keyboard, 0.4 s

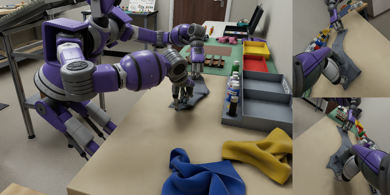R 131 431 814, 0 100 0, 56 0 83, 42, tips 15 18 125, 24 76 125, 6 76 125, -10 40 66. L 239 432 1119, 0 100 0, 0 0 100, 42, tips 15 -18 124, 24 -75 125, 6 -76 125, -10 -40 66. Base. Camera 455, 0 45 89, 100 0 0

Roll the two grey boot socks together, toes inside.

R> a3 s4 x1 L> f1 w5
